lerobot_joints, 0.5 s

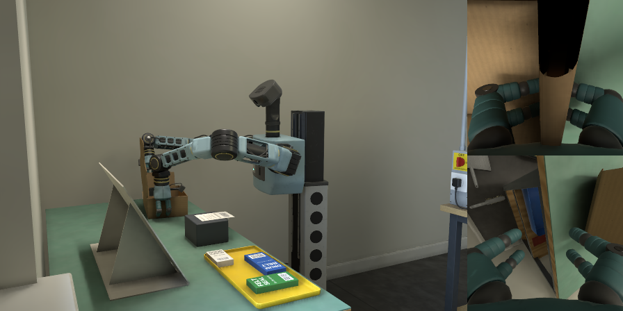R joints 87 48 -77 54 -68 96 94, 570 -311 63, -4 50 -87, -7 86 50, 62, tips 18 -39 122, 19 40 124, -19 40 125, -19 -40 124. L joints 110 22 -121 80 -66 71 144, 535 106 0, 0 -2 -100, -8 100 -2, 3, tips 19 13 107, 19 -6 107, -19 -6 107, -19 13 107. Torso joints 536. Base. Camera 590 1737 456, -20 -97 -13, -98 21 -1
{"right_j1.pos": 87.2, "right_j2.pos": 47.8, "right_j3.pos": -77.3, "right_j4.pos": 54.0, "right_j5.pos": -67.7, "right_j6.pos": 95.9, "right_j7.pos": 94.4, "right_grip.pos": 56, "right_thumb_x.pos": 18.3, "right_thumb_y.pos": -38.7, "right_thumb_z.pos": 122.2, "right_index_x.pos": 18.6, "right_index_y.pos": 39.9, "right_index_z.pos": 123.9, "right_middle_x.pos": -18.6, "right_middle_y.pos": 40.1, "right_middle_z.pos": 124.7, "right_ring_x.pos": -18.6, "right_ring_y.pos": -39.5, "right_ring_z.pos": 124.0, "left_j1.pos": 110.5, "left_j2.pos": 21.9, "left_j3.pos": -120.6, "left_j4.pos": 80.1, "left_j5.pos": -65.9, "left_j6.pos": 71.4, "left_j7.pos": 143.6, "left_grip.pos": 2, "left_thumb_x.pos": 18.6, "left_thumb_y.pos": 12.9, "left_thumb_z.pos": 107.1, "left_index_x.pos": 18.6, "left_index_y.pos": -5.8, "left_index_z.pos": 107.0, "left_middle_x.pos": -18.6, "left_middle_y.pos": -6.0, "left_middle_z.pos": 106.8, "left_ring_x.pos": -18.6, "left_ring_y.pos": 12.7, "left_ring_z.pos": 107.2, "t1.pos": 535.5, "forward.pos": 0.0, "left.pos": 0.0, "turn_left.pos": 0.0}

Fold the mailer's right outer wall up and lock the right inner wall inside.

{"right_j1.pos": 83.7, "right_j2.pos": 47.2, "right_j3.pos": -74.5, "right_j4.pos": 50.8, "right_j5.pos": -61.4, "right_j6.pos": 95.7, "right_j7.pos": 92.3, "right_grip.pos": 45, "right_thumb_x.pos": 18.3, "right_thumb_y.pos": -32.3, "right_thumb_z.pos": 119.4, "right_index_x.pos": 18.6, "right_index_y.pos": 29.8, "right_index_z.pos": 120.3, "right_middle_x.pos": -18.6, "right_middle_y.pos": 30.0, "right_middle_z.pos": 120.9, "right_ring_x.pos": -18.6, "right_ring_y.pos": -30.0, "right_ring_z.pos": 120.4, "left_j1.pos": 109.8, "left_j2.pos": 21.4, "left_j3.pos": -120.8, "left_j4.pos": 79.4, "left_j5.pos": -65.8, "left_j6.pos": 71.3, "left_j7.pos": 143.4, "left_grip.pos": 0, "left_thumb_x.pos": 18.6, "left_thumb_y.pos": -0.1, "left_thumb_z.pos": 95.4, "left_index_x.pos": 18.6, "left_index_y.pos": 11.4, "left_index_z.pos": 87.9, "left_middle_x.pos": -18.6, "left_middle_y.pos": 10.8, "left_middle_z.pos": 88.7, "left_ring_x.pos": -18.6, "left_ring_y.pos": -6.4, "left_ring_z.pos": 89.2, "t1.pos": 535.1, "forward.pos": 0.0, "left.pos": 0.0, "turn_left.pos": 0.0}
